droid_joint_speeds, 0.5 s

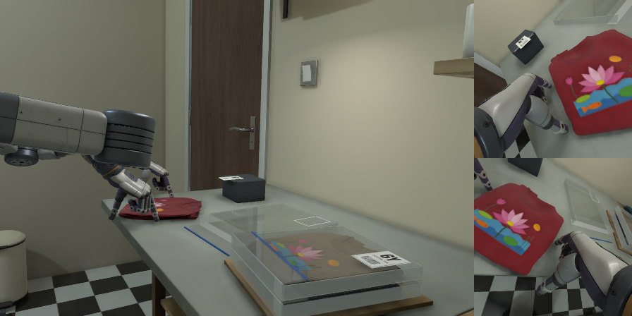R joints 80 6 -97 99 -134 91 -61, 503 83 817, -1 15 -99, 93 -35 -7, 72, tips 15 -12 123, 15 105 124, 6 44 74, -10 40 66, -21 39 60. L joints 46 50 -43 87 69 -61 3, 627 287 814, -5 -13 -99, -93 37 0, 65, tips 15 7 124, 15 -101 125, 6 -44 74, -10 -40 66, -22 -39 60. Torso joints 619. Base. Camera 244 -919 1118, 49 86 -13, 87 -49 3

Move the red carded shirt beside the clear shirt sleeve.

[0.12, 0.08, 0.13, 0.10, 0.12, 0.01, -0.19, 0.25, 0.000, 0.000, 0.000, 0.002, 0.002, -0.001, 0.000, 0.000, 0.000, 0.000, 0.000, 0.000, 0.000, 0.000, 0.000, 0.10, 0.03, 0.02, 0.19, -0.05, -0.18, 0.23, 0.33, 0.000, 0.000, 0.000, 0.000, 0.000, 0.000, 0.000, 0.000, 0.000, 0.000, 0.000, 0.000, 0.000, 0.000, 0.000, -0.002, 0.000, 0.000, 0.000]
